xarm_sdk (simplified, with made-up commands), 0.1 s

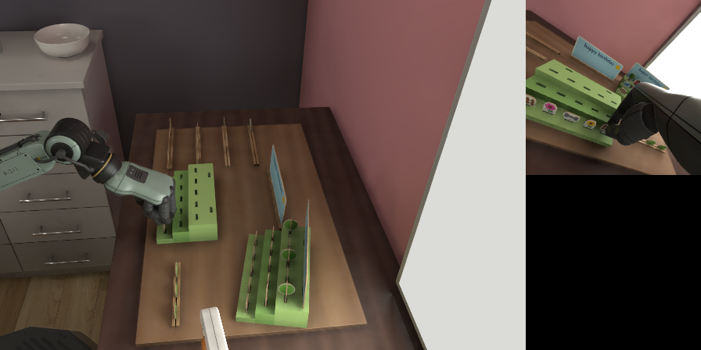R 356 -353 64, 9 -9 -99, 51 -85 13, 0, tips 20 49 148, 22 64 151, 8 54 76, -14 52 68. Base. Camera -143 -947 797, 65 43 -63, 58 -82 3
arm.set_servo_cartesian([356.3, -352.6, 64.5, 172.7, -1.6, 31.2])
arm.set_gripper_position(0)
arm.move_thumb(19.9, 48.5, 148.3)
arm.move_index(22.3, 63.7, 150.7)
arm.move_middle(8.0, 54.2, 75.9)
arm.move_ring(-13.6, 52.2, 67.5)
base.move(0.0, 0.0, 0.0)

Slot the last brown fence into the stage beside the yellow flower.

arm.set_servo_cartesian([355.1, -353.3, 62.4, 172.7, -1.5, 31.2])
arm.move_thumb(22.8, 62.4, 143.5)
arm.move_index(24.3, 51.6, 146.5)
arm.move_middle(8.0, 53.4, 76.5)
arm.move_ring(-13.6, 52.3, 67.5)
